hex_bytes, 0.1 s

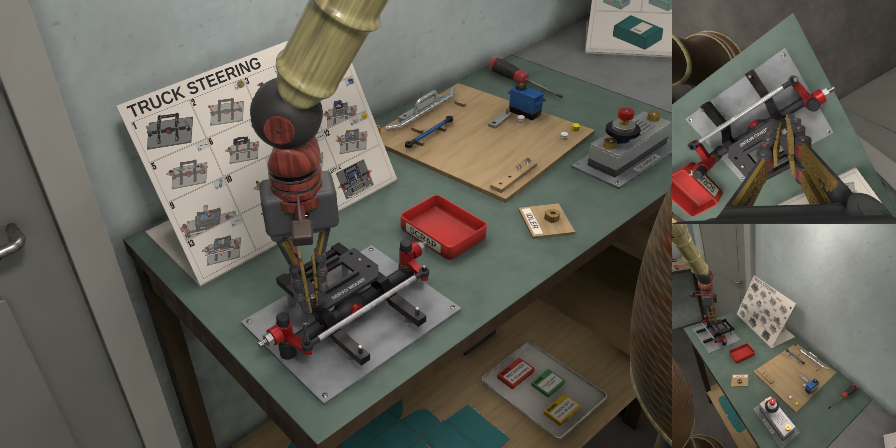R -81 662 711, 1 100 0, -99 1 -15, 8. Base. Camera 1621, -4 61 79, 100 7 0

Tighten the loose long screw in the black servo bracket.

80681D7FF804806ADDF5A800800800
